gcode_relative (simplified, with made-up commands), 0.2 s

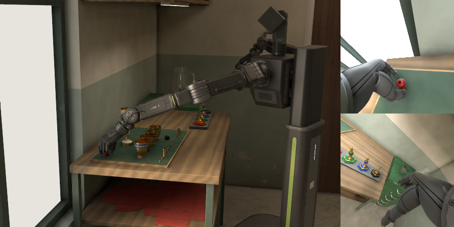R 442 -339 1030, 0 0 -100, 97 26 0, 81, tips 13 -10 103, 18 89 104, 3 90 105, -11 90 102, -24 88 86. L 452 749 790, 27 -11 -96, -38 -93 0, 20, tips 13 -16 104, 13 -62 105, 5 -37 62, -9 -34 56, -18 -33 50. Base. Camera -925 1950 1394, 63 -74 -23, -76 -65 1

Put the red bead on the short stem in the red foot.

T2 G91 G1 X-0.2 Y0.0 Z-2.0 A0.0 B0.0 C0.0 S16.3
T2 M100 (thumb) 0.1 -1.6 0.0
T2 M100 (index) 0.0 0.8 0.0
